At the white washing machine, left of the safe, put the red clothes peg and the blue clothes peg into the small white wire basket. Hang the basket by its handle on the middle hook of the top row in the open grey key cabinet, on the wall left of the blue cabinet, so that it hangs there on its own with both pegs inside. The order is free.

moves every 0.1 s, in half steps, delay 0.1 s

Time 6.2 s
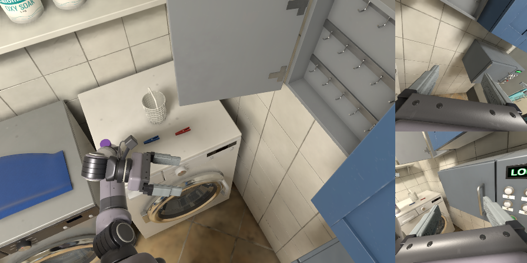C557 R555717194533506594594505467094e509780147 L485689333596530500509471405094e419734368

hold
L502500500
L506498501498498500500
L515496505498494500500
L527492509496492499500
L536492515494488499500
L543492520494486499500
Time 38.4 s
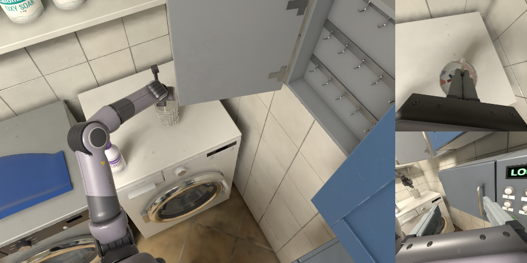C557 R555717194533506594594505467094e509780147 L463739441505582557600500492006e423670352

L538500479502538500500
L538500479500536500500
L540500479500538500500
L541500477500538500500
L539500477500538500500
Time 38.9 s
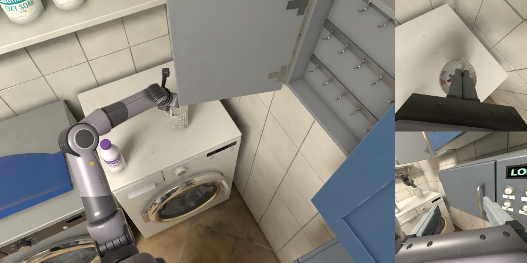C557 R555717194533506594594505467094e509780147 L473739435523582553592500461006e416673353

L539500477500538500500
L539500477500538500500
L539500477500536500500
L539500475500536500500
L537500474502538500500
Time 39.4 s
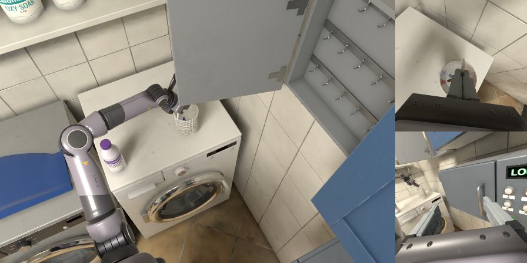C557 R555717194533506594594505467094e509780147 L485740428541582540570500429006e410683357

L537500476502538500500
L539500475500538500500
L537504474500536500500
L535518478500530498500
L530532481500524500500
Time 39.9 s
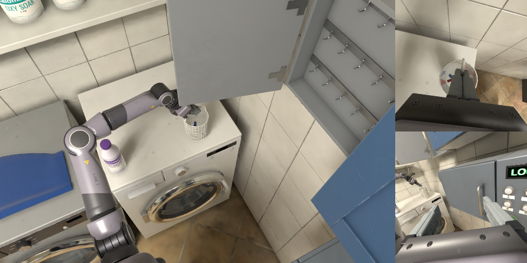C557 R555717194533506594594505467094e509780147 L495741421552582525543500410006e410691362

L521536487500514500500
L509530494500504500526
L503516496
L502506500
hold
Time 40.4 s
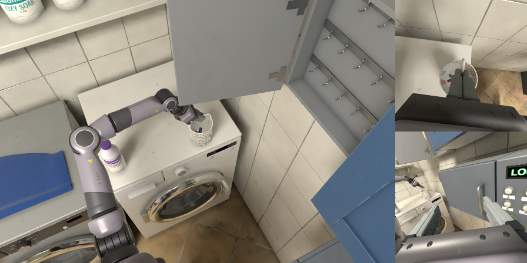C557 R555717194533506594594505467094e509780147 L497747419553582521537500407017e411695363

hold
hold
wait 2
L495478495500500500503
L493458484498502500509
L505460460493506493500
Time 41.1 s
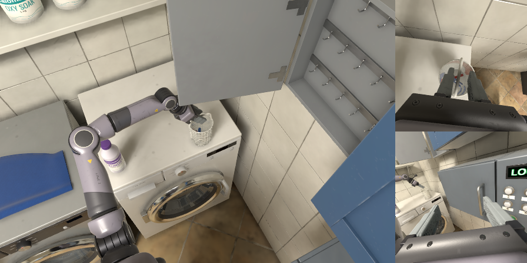C557 R555717194533506594594505467094e509780147 L497743418554582521537499407032e410693362

L521482439489508484515
L538514424484512477500
L550538416480514474507
L552548414481514470500
L550548418488510467506
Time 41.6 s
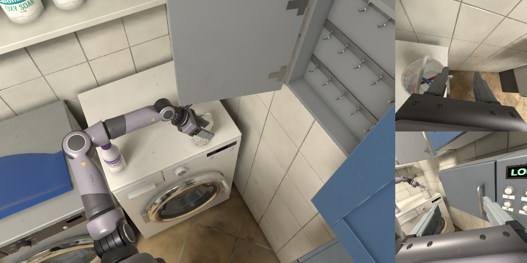C557 R555717194533506594594505467094e509780147 L506746400569572505526481405054e405699362

L539542432498504467500
L525536450508496467505
L509524471518488471500
L500516488523482474504
L497512493525480476500
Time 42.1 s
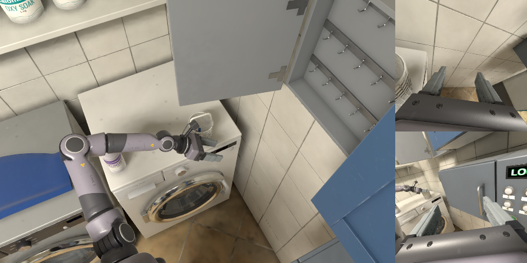C557 R555717194533506594594505467094e509780147 L513755385588546513523481405069e401701360

L495510495525482476504e508484499
L495510495525482476500e509504506
L495508495523480476505e510522512
L493510495524480478500
L491508494525480476504
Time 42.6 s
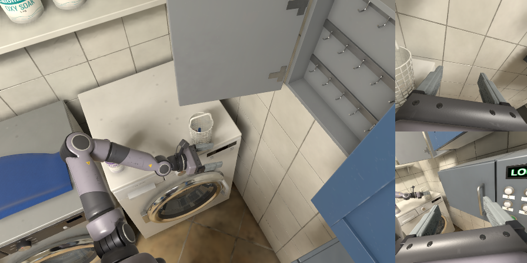C557 R555717194533506594594505467094e510780146 L512758383591521536538496407078e403703362

L491508494525480476500
L491508492525482476504
L491510492525480476500
L489510494524478478504
L488510498522476480500
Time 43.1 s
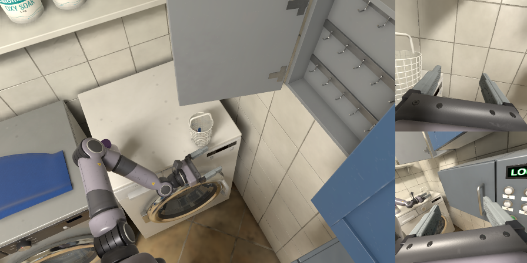C557 R555717194533506594594505467094e510780146 L509760381585494552553505415090e406717365

L489512502520474479503
L490514508515470482500
L489516514511466486500
L488516520506464489500
L489516526501462492500
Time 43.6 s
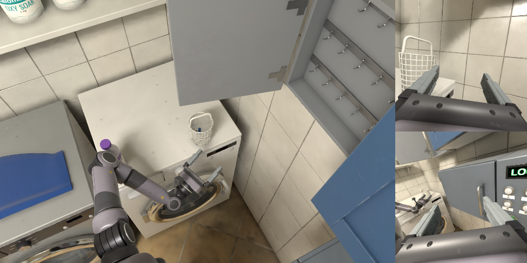C557 R555717194533506594594505467094e510780146 L506764383565472571575507434093e412738365

L490518531497462495500
L492518531492462497500
L492516533490462498500
L492518531490464500500
L490518531490464498500
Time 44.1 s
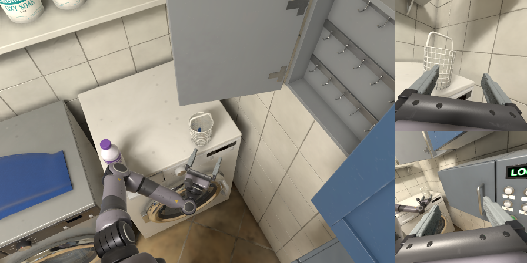C557 R555717194533506594594505467094e510780146 L504769392532475591595502468093e422755361

L490518531488462498500
L490518531488462498500
L490518531490462498500
L491518529490462500500
L491518527490464500500
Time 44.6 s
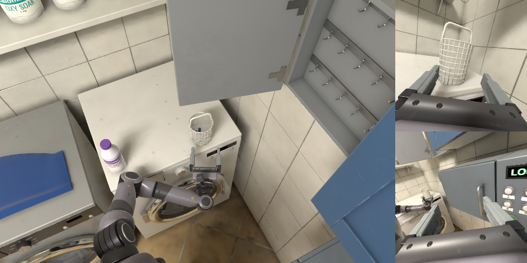C557 R555717194533506594594505467094e510780146 L502774400497484599600500503093e434765356

L491518525490466498500
L492516523490468498500e545524478
L495512517494476499500e535522478
L496510509496484499500e524516482
L497504506
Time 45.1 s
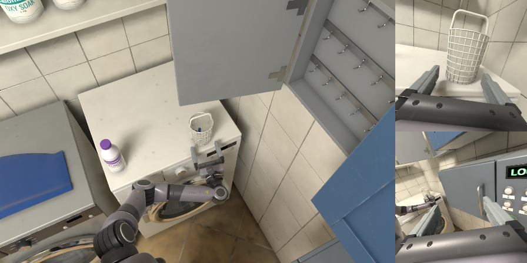C557 R555717194533506594594505467094e510780146 L500777406473490596596500527093e443770352

L500500502498498500500
L500500500
hold
L500500502
L499504516
L496506532502500500500
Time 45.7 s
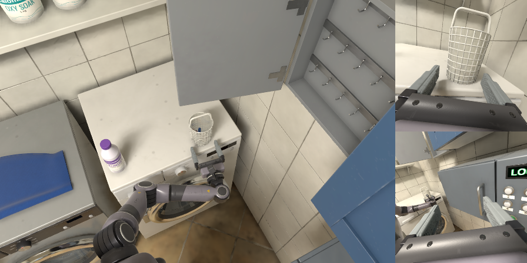C557 R555717194533506594594505467094e510780146 L500777406471492595596500529093e444770351

L492506541
L490504545
L488502543
L487500540
L488500534
